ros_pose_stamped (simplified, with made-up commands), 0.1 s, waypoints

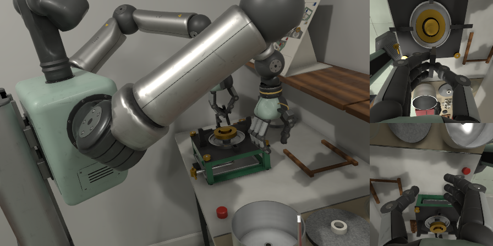R 524 -222 1022, 0 0 -100, -96 27 1, 51, tips 0 -35 145, 23 33 146, 0 34 147, -23 33 147. L 556 19 1060, 8 -1 -100, 87 -49 8, 4, tips 0 12 144, 23 -9 147, 0 -9 146, -23 -10 146. Base. Camera -71 -751 1448, 47 80 -38, 81 -56 -17
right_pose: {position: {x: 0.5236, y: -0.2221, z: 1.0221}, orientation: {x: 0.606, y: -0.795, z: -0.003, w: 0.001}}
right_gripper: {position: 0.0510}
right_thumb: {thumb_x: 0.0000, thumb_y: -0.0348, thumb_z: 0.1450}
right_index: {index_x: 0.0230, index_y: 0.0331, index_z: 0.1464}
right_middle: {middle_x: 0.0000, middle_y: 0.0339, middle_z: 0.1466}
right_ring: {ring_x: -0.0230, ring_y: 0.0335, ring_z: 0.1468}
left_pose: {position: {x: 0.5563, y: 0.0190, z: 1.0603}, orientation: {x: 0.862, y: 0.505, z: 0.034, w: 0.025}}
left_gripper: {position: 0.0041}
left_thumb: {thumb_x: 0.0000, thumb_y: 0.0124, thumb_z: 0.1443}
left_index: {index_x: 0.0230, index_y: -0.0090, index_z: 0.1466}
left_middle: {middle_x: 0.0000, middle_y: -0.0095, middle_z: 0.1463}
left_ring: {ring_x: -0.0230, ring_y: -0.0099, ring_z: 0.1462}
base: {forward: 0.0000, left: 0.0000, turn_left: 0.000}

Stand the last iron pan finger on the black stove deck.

right_pose: {position: {x: 0.5237, y: -0.2217, z: 1.0217}, orientation: {x: 0.605, y: -0.796, z: 0.002, w: 0.002}}
right_gripper: {position: 0.0516}
right_thumb: {thumb_x: 0.0000, thumb_y: -0.0351, thumb_z: 0.1451}
right_index: {index_x: 0.0230, index_y: 0.0330, index_z: 0.1471}
right_middle: {middle_x: 0.0000, middle_y: 0.0336, middle_z: 0.1465}
right_ring: {ring_x: -0.0230, ring_y: 0.0336, ring_z: 0.1461}
left_pose: {position: {x: 0.5552, y: 0.0121, z: 1.0556}, orientation: {x: 0.758, y: 0.651, z: 0.024, w: 0.031}}
left_gripper: {position: 0.0000}
left_thumb: {thumb_x: 0.0000, thumb_y: -0.0110, thumb_z: 0.1321}
left_index: {index_x: 0.0230, index_y: 0.0038, index_z: 0.1409}
left_middle: {middle_x: 0.0000, middle_y: 0.0022, middle_z: 0.1410}
left_ring: {ring_x: -0.0230, ring_y: 0.0016, ring_z: 0.1409}
base: {forward: 0.0002, left: 0.0001, turn_left: 0.000}
